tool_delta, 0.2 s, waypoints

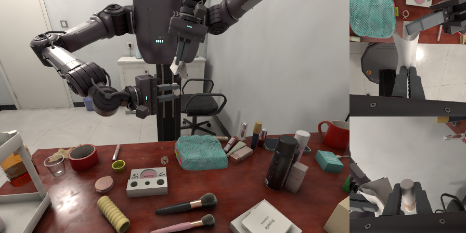R 0 179 531, 86 3 51, -4 100 0, 20. L 15 98 597, -24 97 -2, -97 -25 -8, 3. Base. Camera 428, 0 45 89, 100 1 0

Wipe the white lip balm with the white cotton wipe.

R499499499500502500481 L503496559500500500503 B500500500
